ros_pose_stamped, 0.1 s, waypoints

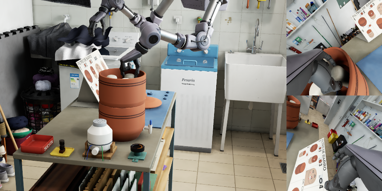R 530 -348 386, 0 0 -100, 94 34 0, 67, tips 15 6 124, 24 88 126, 5 88 125, -11 40 66, -27 37 59. L 602 334 288, 0 1 -100, -82 57 1, 27, tips 16 -17 124, 23 -73 126, 5 -45 63, -12 -43 56, -28 -40 51. Base. Camera 1310 2031 754, -40 -87 -29, -91 41 2
right_pose: {position: {x: 0.5296, y: -0.3483, z: 0.3862}, orientation: {x: 0.572, y: 0.820, z: -0.001, w: 0.001}}
right_gripper: {position: 0.0666}
right_thumb: {thumb_x: 0.0150, thumb_y: 0.0061, thumb_z: 0.1242}
right_index: {index_x: 0.0242, index_y: 0.0876, index_z: 0.1256}
right_middle: {middle_x: 0.0050, middle_y: 0.0877, middle_z: 0.1253}
right_ring: {ring_x: -0.0113, ring_y: 0.0397, ring_z: 0.0656}
right_little: {little_x: -0.0270, little_y: 0.0373, little_z: 0.0595}
left_pose: {position: {x: 0.6024, y: 0.3344, z: 0.2880}, orientation: {x: -0.461, y: 0.887, z: 0.006, w: 0.001}}
left_gripper: {position: 0.0270}
left_thumb: {thumb_x: 0.0155, thumb_y: -0.0169, thumb_z: 0.1242}
left_index: {index_x: 0.0228, index_y: -0.0733, index_z: 0.1256}
left_middle: {middle_x: 0.0050, middle_y: -0.0446, middle_z: 0.0631}
left_ring: {ring_x: -0.0118, ring_y: -0.0428, ring_z: 0.0558}
left_little: {little_x: -0.0276, little_y: -0.0396, little_z: 0.0510}
base: {forward: 0.0000, left: 0.0000, turn_left: 0.000}

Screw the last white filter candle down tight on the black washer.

right_pose: {position: {x: 0.5292, y: -0.3483, z: 0.3859}, orientation: {x: 0.575, y: 0.818, z: 0.002, w: 0.000}}
right_thumb: {thumb_x: 0.0151, thumb_y: 0.0058, thumb_z: 0.1242}
right_index: {index_x: 0.0244, index_y: 0.0883, index_z: 0.1255}
right_middle: {middle_x: 0.0050, middle_y: 0.0872, middle_z: 0.1250}
right_ring: {ring_x: -0.0116, ring_y: 0.0404, ring_z: 0.0640}
right_little: {little_x: -0.0275, little_y: 0.0382, little_z: 0.0583}
left_pose: {position: {x: 0.6017, y: 0.3326, z: 0.2850}, orientation: {x: -0.250, y: 0.968, z: 0.001, w: 0.001}}
left_gripper: {position: 0.0123}
left_thumb: {thumb_x: 0.0172, thumb_y: -0.0472, thumb_z: 0.1163}
left_index: {index_x: 0.0199, index_y: -0.0438, index_z: 0.1157}
left_middle: {middle_x: 0.0050, middle_y: -0.0443, middle_z: 0.0635}
left_ring: {ring_x: -0.0116, ring_y: -0.0431, ring_z: 0.0558}
left_little: {little_x: -0.0271, little_y: -0.0386, little_z: 0.0525}
base: {forward: 0.0003, left: 0.0002, turn_left: 0.000}
